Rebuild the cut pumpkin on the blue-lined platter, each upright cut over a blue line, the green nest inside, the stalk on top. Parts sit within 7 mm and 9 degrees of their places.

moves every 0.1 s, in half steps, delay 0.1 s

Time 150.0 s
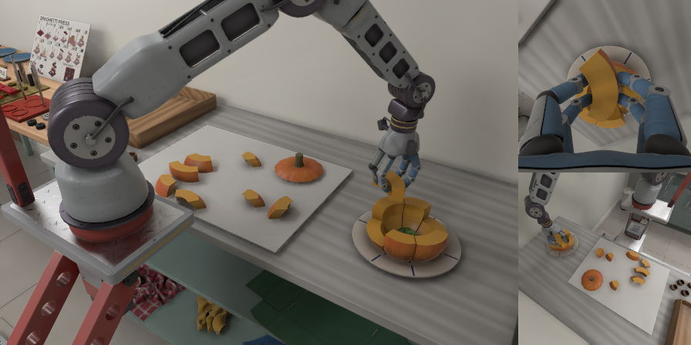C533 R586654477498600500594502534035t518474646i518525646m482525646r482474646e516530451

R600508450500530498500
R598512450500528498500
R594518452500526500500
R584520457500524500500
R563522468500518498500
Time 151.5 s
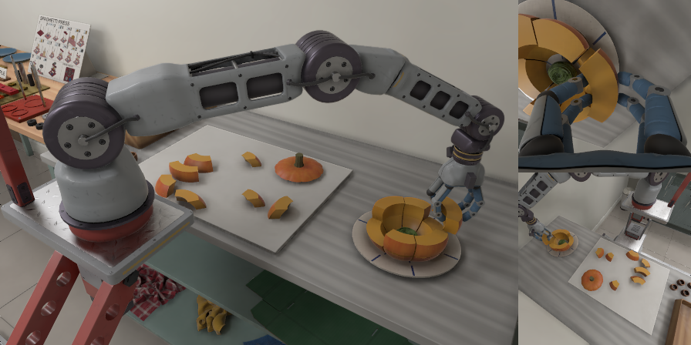C533 R616665461500600501600500501035t518474646i518525646m482525646r482474646e531565441

R484532501
R488526500
R490520498
hold
R498504500t500511497i500485495m500486496r500514496
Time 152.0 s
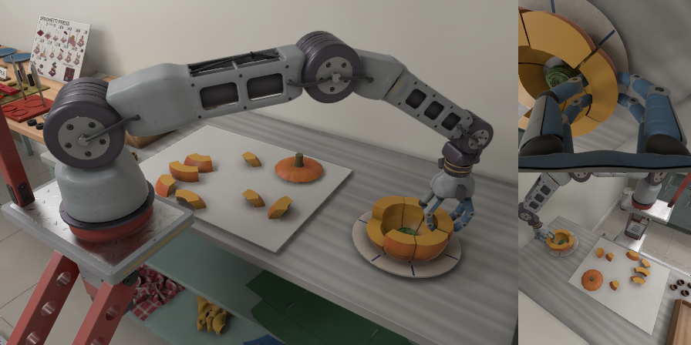C533 R613673460500600501600500501035t518474646i518525646m482525646r482474646e531565441

Rt500504499i500495499m500495499r500505499
Rt500499500i500501500m500501500r500499500
hold
Rt500499500r500499500
Rt500499500i500501500m500501500
Rt500497500i500503500m500503500r500497500
Rt500493500i500508500m500508500r500493500
R500500500m500507500
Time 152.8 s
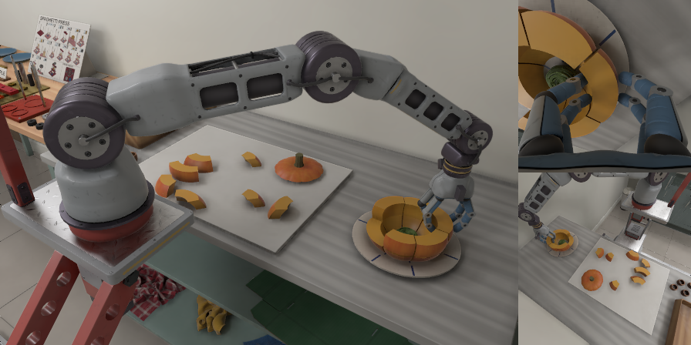C533 R613673461500600501600500501043t518470646i518529647m482529646r482471646e531565441

Rt500497500i500505500r500496500
Rt500499500
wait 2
R500484500
R500466500
R498456500
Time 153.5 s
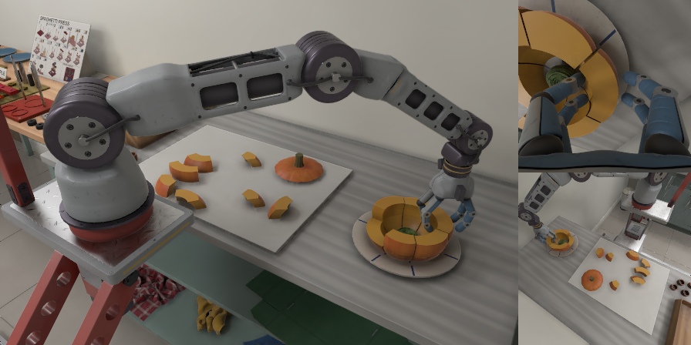C533 R613672461500600501600500501053t518465646i518535647m482535646r482466646e531565441

R492458504500498500500t500501500i500499500m500499500r500501500
R468466513500496500500t500503500i500495500m500495500r500505500
R445470524500494502500t500501500i500499500m500499500r500501500
R417478535500490502500t500502500i500496500m500497500r500503500
R403482542500484502500t500500501i500501500m500501500r500499500
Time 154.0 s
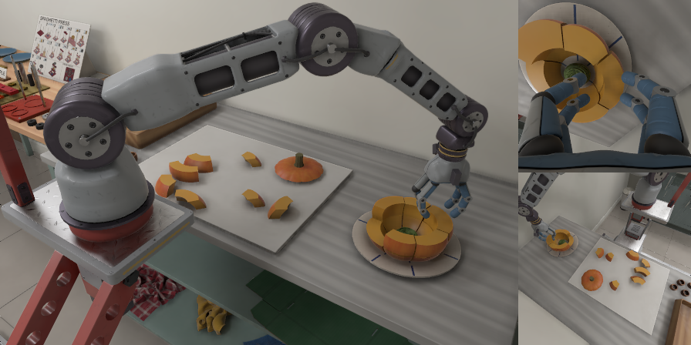C533 R607662463500600501600500504049t518467646i518532647m482532646r482468646e528551442

R394486546500482504500
R394490546498482504500t500499500
R392492546498484504500
R392492546500484504500
R394494546500482504500
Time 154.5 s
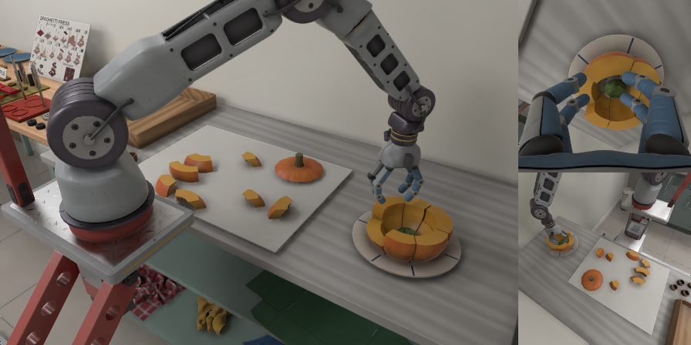C533 R580659474498600500598502518050t518467647i518533647m482533646r482468646e517531450

R394498546500482504500
R394498546498482504500
R392500546498484504500
R392500548500484502500
R394500546500484502500
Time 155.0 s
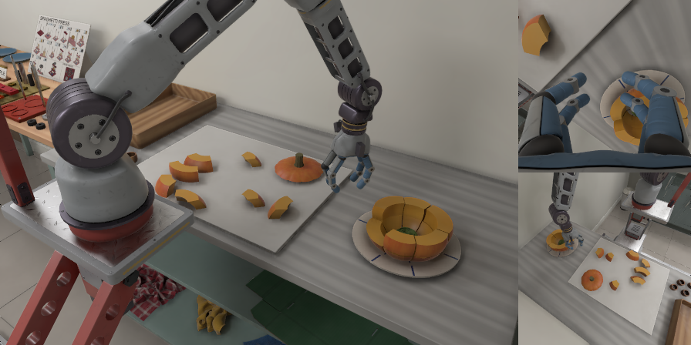C533 R553658486496600499594504533050t518467647i518533647m482533646r482467646e505519459

R394500546498482504500
R394502546498482504500
R392504546500482504500
R392504546500484504500
R394504548498484502500
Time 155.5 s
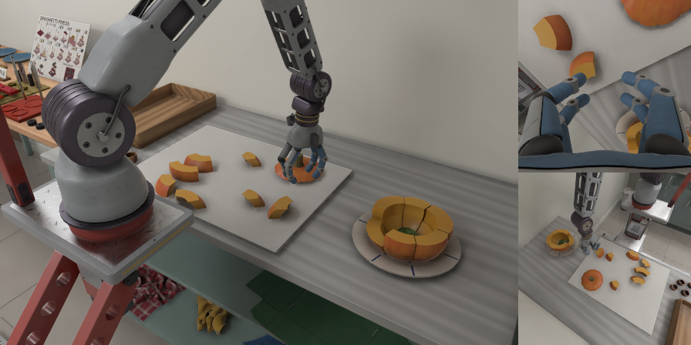C533 R525658497494600497588506547050t518467647i518533647m482533646r482467646e492513469

R394504548498482502500
R394506546498482504500
R394508544498484504500
R392508546500484502500
R392508546500482502500
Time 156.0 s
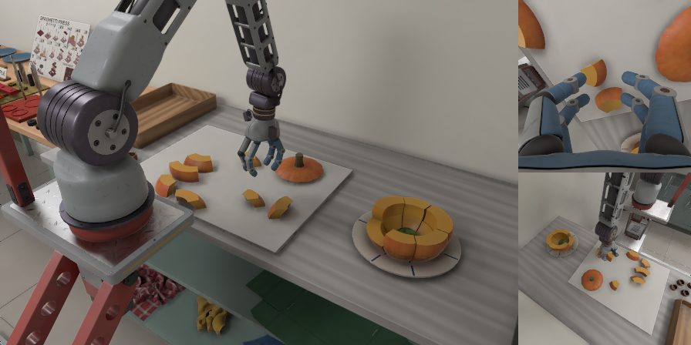C533 R500659508493600495581509559050t518467647i518533647m482533646r482467646e478511481

R394510546498482504500
R394510546498482504500
R394512548498484502500
R392512546498484502500
R394516546498482502500
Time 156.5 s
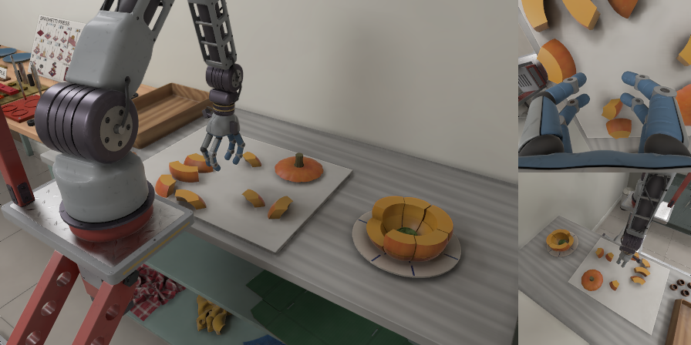C533 R470662521493599492569511571050t518467647i518533647m482533646r482467646e460512492

R396516546500482502500
R400518546500484502500
R405518542498486504500
R427516531498490502500
R453514520500492502500
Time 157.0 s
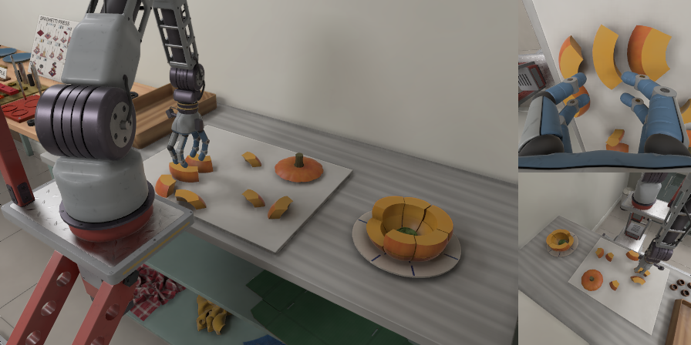C533 R443666532493599489558513580050t518467647i518533647m482533646r482467646e442517502

R476506509
hold
R500500500
hold
R502502500
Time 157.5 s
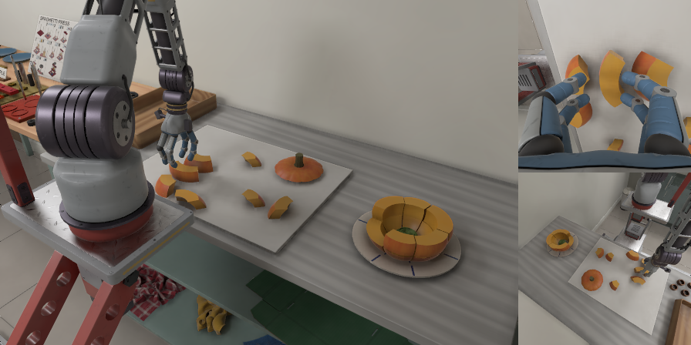C533 R437668534492599489555513582050t518467647i518533647m482533646r482467646e438519504

R502512502
R500524504
R500536504
R500540502t500502500i500498500m500499500r500501500
R500540502t500505500i500495500m500496500r500504500
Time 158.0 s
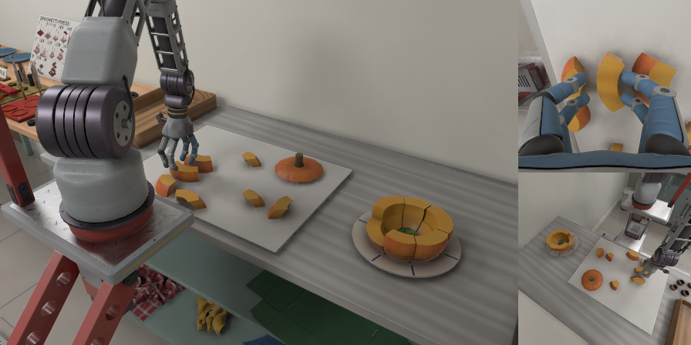C533 R437672535492599489555514582050t518467647i518533647m482533646r482467646e438522506

R500532500
R500518500t500505500i500495500m500496500r500504500
Rt500505500i500495500m500496500r500504500
Rt500505500i500495500m500496500r500504500
Rt501500500i500499500m500496500r500504500
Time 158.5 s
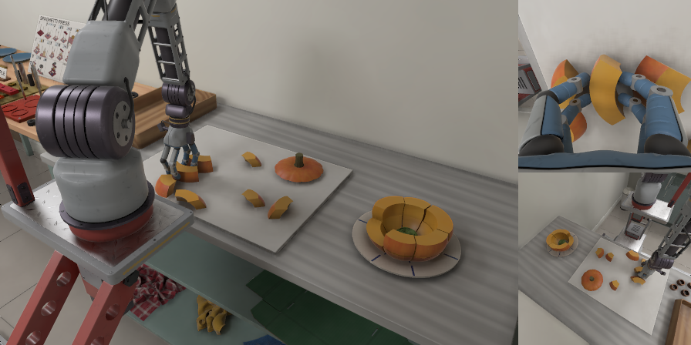C533 R437679535492599489555514582038t518473647i518527647m482528646r482472646e438528509

Rt500501499i500498499m500499500r500501500
Rt500507498i500491497m500492498r500508498
Rt500513497i500483495m500485496r500515496
Rt500516495i500479493m500480493r500520493
Rr500519494
Ri500479493m500481494
R500498500
R500484500
R502470500
R504462498
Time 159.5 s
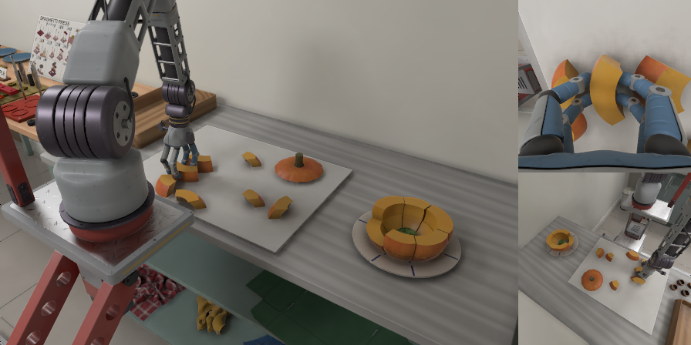C533 R437678535492599489555514582034t519476646i518526646m482526646r482475646e438527509

R512460496498502500500
R531456481498508500500
R553454470500512500500
R574460457500518500500
R586466451500522500500
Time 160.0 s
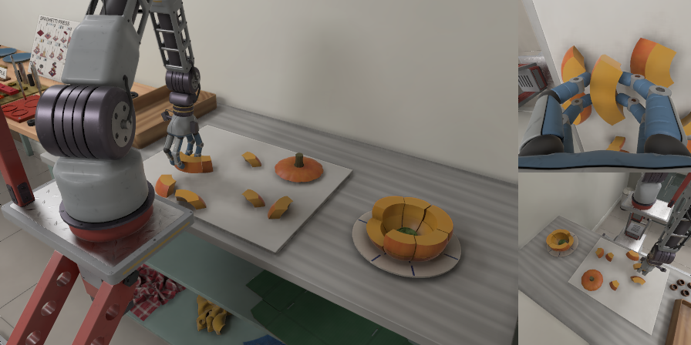C533 R443668532492599489559514580034t519476646i518526646m482526646r482475646e442518502

R594472444500524500500
R596476444500524498500
R598484444500524498500
R596486442498522498500
R596488442498522500500
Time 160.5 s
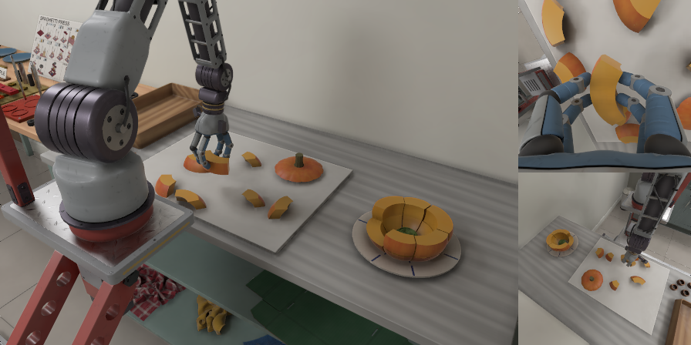C533 R464661520490599491573513567034t519476646i518526646m482526646r482475646e459510491

R596490444500524500500
R598492444500524500500
R598494444500524498500
R598494444500524498500
R596496442500524498500
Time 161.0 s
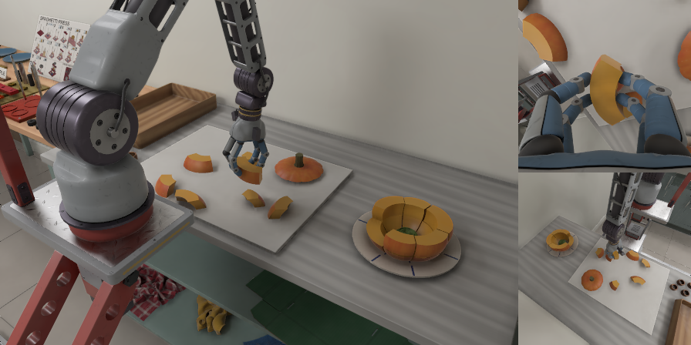C533 R491658504488599494586514549034t519476646i518526646m482526646r482475646e477509479

R596498442498522498500
R598498444498522500500
R598498444500524500500
R598500444500524498500
R596500444500524498500
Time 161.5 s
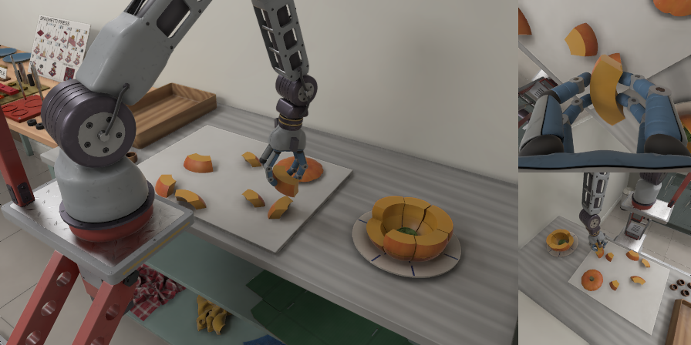C533 R517658490487599496594514530034t519476646i518526646m482526646r482475646e492510466

R596502444500522498500
R598502442500524498500
R598504442500524500500
R596504444500524500500
R596504444500522498500
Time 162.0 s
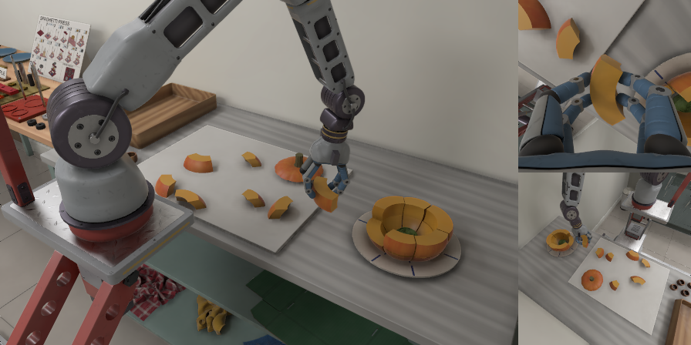C533 R542659475487599500599513509034t519476646i518526646m482526646r482475646e505516454

R592506447498522498500
R584508451498520498500
R565506464500516498500
R543504474500510500500
R522502487
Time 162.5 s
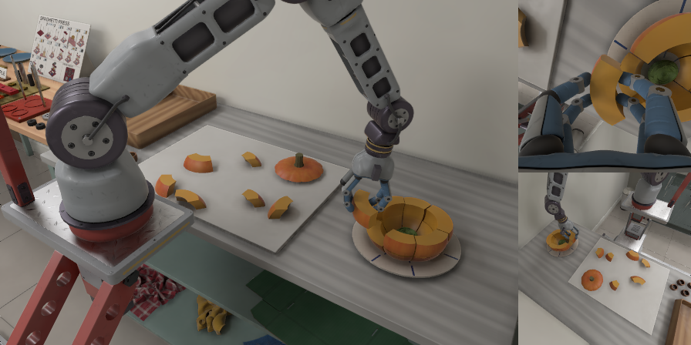C533 R563660463487599502599513491034t519476646i518526646m482526646r482475646e515524444

hold
R500498500500500498500
hold
hold
hold
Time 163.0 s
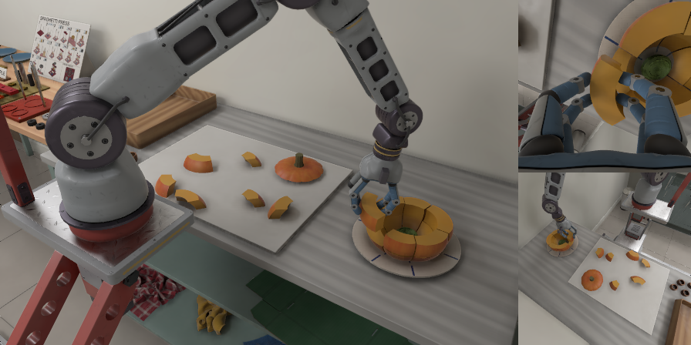C533 R566661461488599502599513489034t519476646i518526646m482526646r482475646e516525443

hold
R504512502
R510522504
R514532503t499513496i501479494m501481494r501518494
R516532501
R518534501
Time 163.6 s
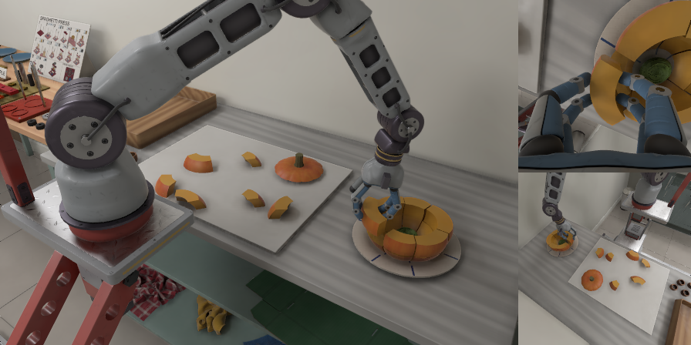C533 R568665462488599502599513489034t518476646i518526646m482526646r482475646e518529444

R516532501
R512526500
R508518500
R504508500
Rt500510497i501484496m501485496r501514496
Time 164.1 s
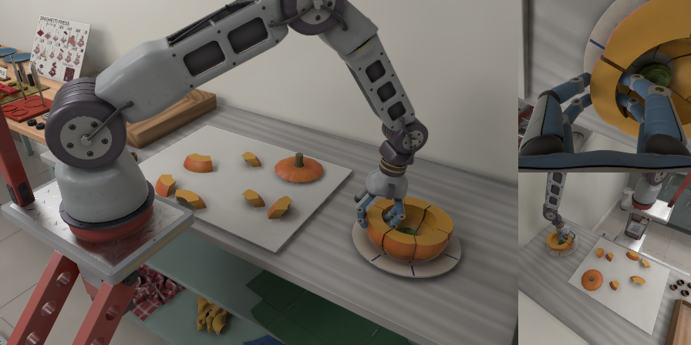C533 R572672462488599502599513489034t518475646i518525646m482526646r482475646e522536444

R500500500t500503499i500495499m500495499r500505499
Rt500499500i500501500m500501500r500499500
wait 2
Rt500499500i500501500m500501500r500499500
Rt500497500i500503500m500503500r500497500
Rt500492500i500507500m500507500r500493500
hold
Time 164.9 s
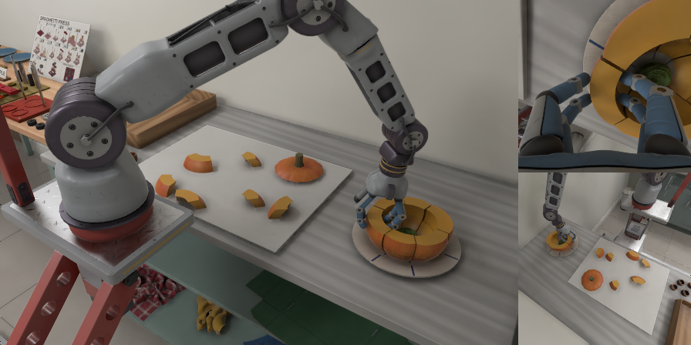C533 R572672462488599502599512489042t518472647i518529647m482530646r482472646e522536444

Rt500496500i500504500m500503500
hold
hold
R500484500
R500468500
R500454500
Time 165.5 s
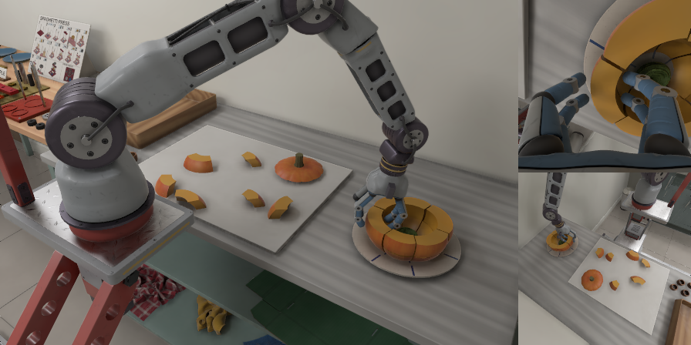C533 R572670462488599502599512489052t518466647i518534647m482534646r482466646e521536444

R496454504m500501500r500499500
R483460519500498500500
R467470535500494498500t500499500i500501500
R448478556500490496500
R433482573500486494500
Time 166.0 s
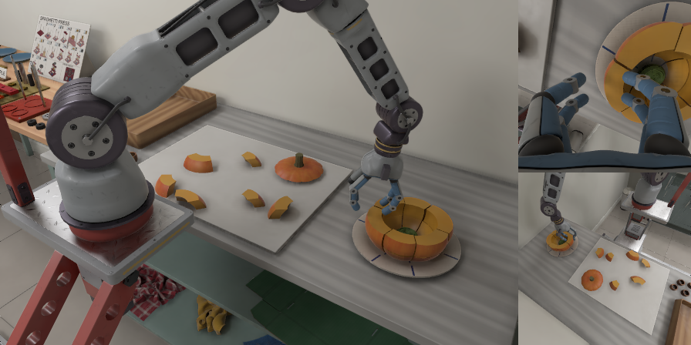C533 R567661467489599502599511492053t518466647i518534647m482534646r482466646e516527445

R423486583500482494500
R421492583500482494500
R423496585500482494500
R423498585500482494500
R421500585502482494500
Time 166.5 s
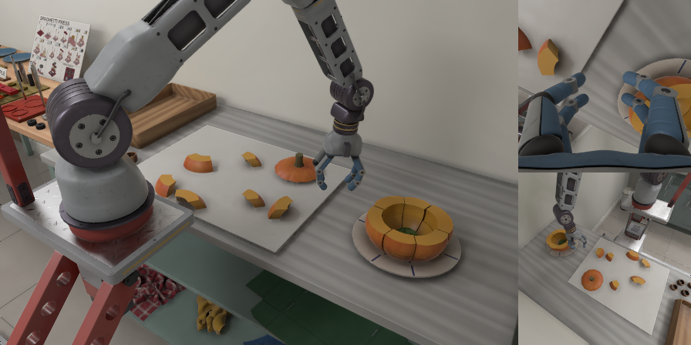C533 R550658486494600500600506505053t518465647i518534647m482535646r482466646e505518459

R421500583502482494500
R421502583502482494500
R423506583502482494500
R423508585502482494500
R421508583502482494500
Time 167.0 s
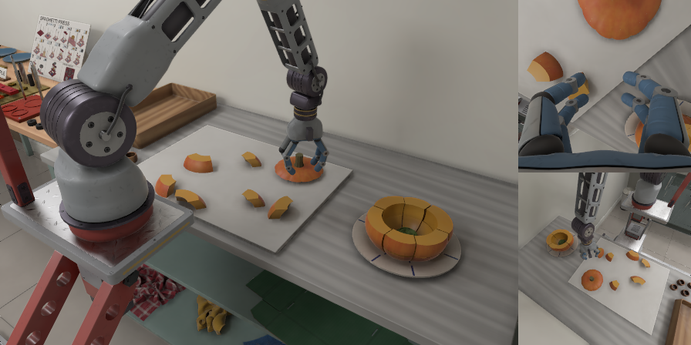C533 R528659509501600500597499523053t518465647i518534647m482535646r482466646e492515473

R421510583502482494500
R423512583502482494500
R425516585504482492500
R423516583504484494500
R423518581504484494500
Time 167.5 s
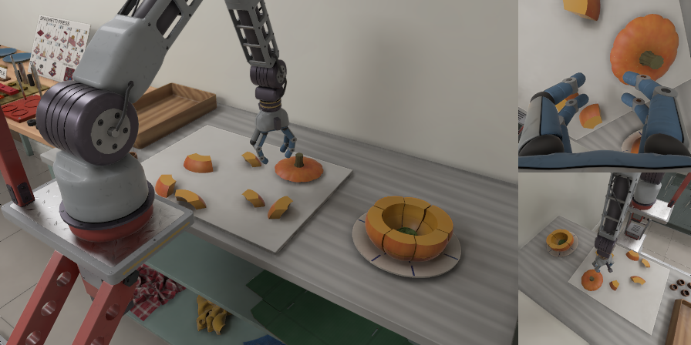C533 R508662530507600503592493538053t518465647i518534647m482535646r482466646e478517487

R425522581504482494500
R427528577504482494500
R435528570504484494500
R450524554502488496500
R467518535502492498500
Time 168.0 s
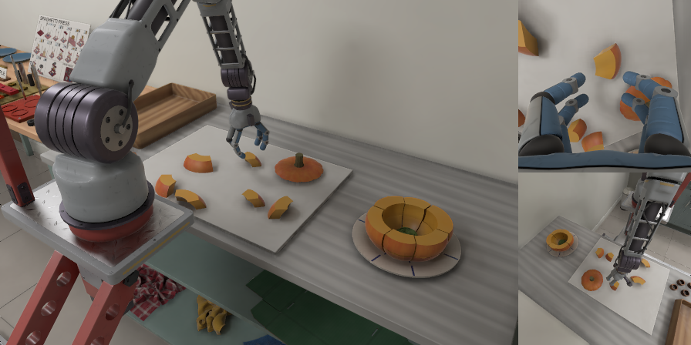C533 R490668550512599506585487551053t518465647i518534647m482535646r482466646e465524500

R485512517
hold
hold
hold
R506512502500502500500
R512524506
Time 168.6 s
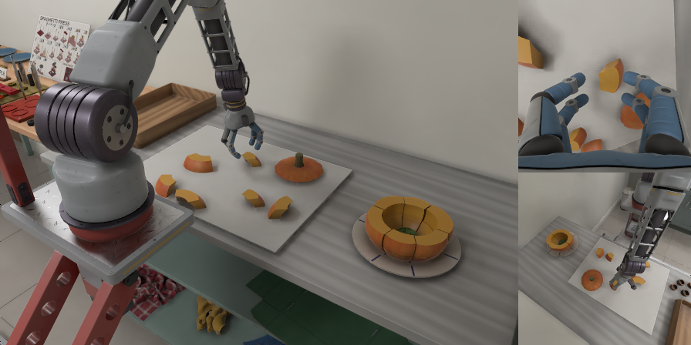C533 R487670553512599507584486553053t518465647i518534647m482535646r482466646e462526503

R518536507500502500500
R518538509t500502500i500498500m500499500r500501500
R516538509t500505500i500495500m500495500r500504500
R514532507
R508518504t500505500i500495500m500495500r500504500
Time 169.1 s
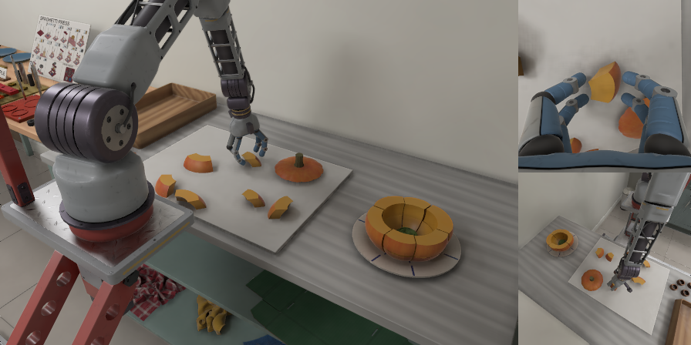C533 R490678555512599507585486552050t518467647i518533647m482533646r482467646e465534506

R504506502t500505500i500495500m500495500r500504500
Rt500505500i500495500m500495500r500504500
Rt500505500i500495500m500495500r500504500
Rt500505500i500495500m500496500r500504500
Rt501500500i500499500m500496500r500504500
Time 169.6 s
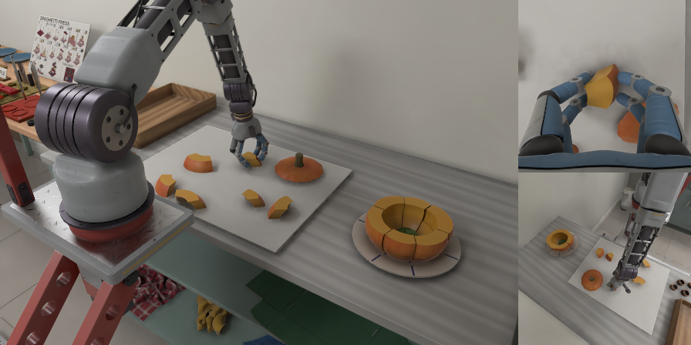C533 R491680556512599507584486552036t518474647i518526647m482526646r482473646e466536507

Rm500501500r500501500
Rt500506498i500491497m500493498r500506498
Rt500513496i500483494m500485495r500514496
Rt500516495i500478492m500479493r500520493
R500498500t500514496r500519494
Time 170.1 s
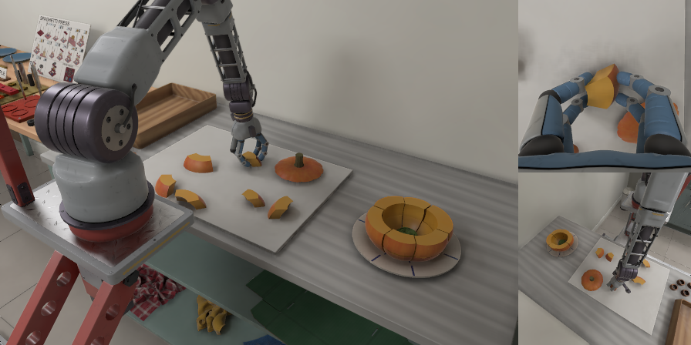C533 R492680556512599507584486552031t519477646i518525646m482524646r482476646e466536507

R500484500i500478493
R500468500t500512496m500480493r500517495
R504456496
R512454490
R535452475500496500500
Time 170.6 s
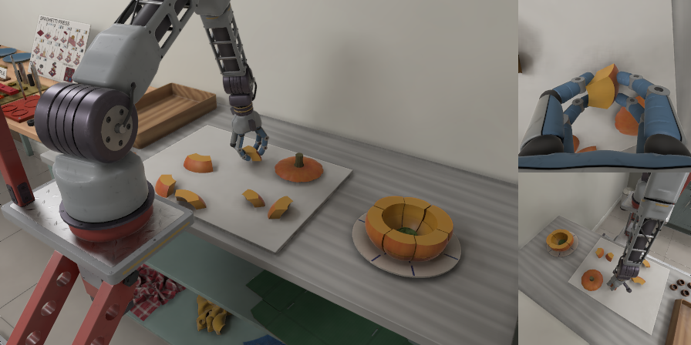C533 R492674555512599507584486552030t519478646i518524647m482524646r482477645e465532505

R558448458500490500500
R578454441500488500500
R586462435500486500500
R592470433500486500500
R593474430500486500500
